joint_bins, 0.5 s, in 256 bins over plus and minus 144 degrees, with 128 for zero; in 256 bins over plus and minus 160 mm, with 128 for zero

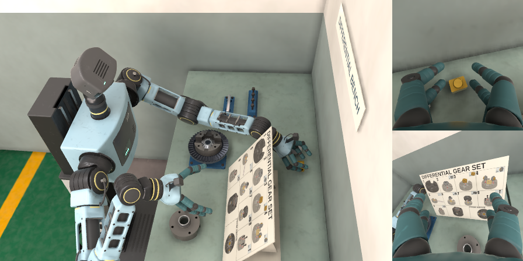R joints 23 63 22 141 -99 84 -44, 435 -248 311, 80 37 -48, 22 -92 -33, 112, tips 19 -66 131, 19 66 131, -19 66 131, -19 -66 131. L joints 55 0 -29 52 15 -49 101, 768 75 52, 79 -20 -59, -25 -97 0, 48, tips 19 33 131, 19 -31 131, -19 -31 131, -19 32 131. Torso joints 611. Base. Camera 577 -806 1223, -16 64 -75, 99 15 -8

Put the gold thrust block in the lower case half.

128 128 128 128 128 128 128 255 128 128 128 128 128 128 128 128 128 128 128 128 128 128 128 128 128 128 128 37 128 117 126 128 143 125 128 143 125 128 113 125 128 128 128 128
